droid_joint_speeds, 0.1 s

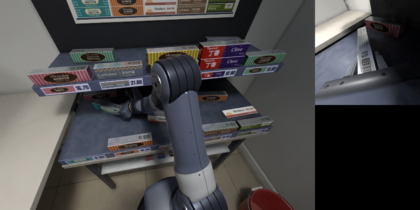R joints -16 40 99 106 42 45, 547 288 29, 42 79 -44, 88 -47 -1, 44. Torso joints 311. Base. Head -10 46. Camera 21 140 572, 69 -12 -72, -17 -99 0

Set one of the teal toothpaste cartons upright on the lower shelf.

[0.00, -0.01, 0.00, -0.02, 0.00, 0.03, 0.92, 0.000, 0.000, 0.000, 0.00, 0.00, 0.00]
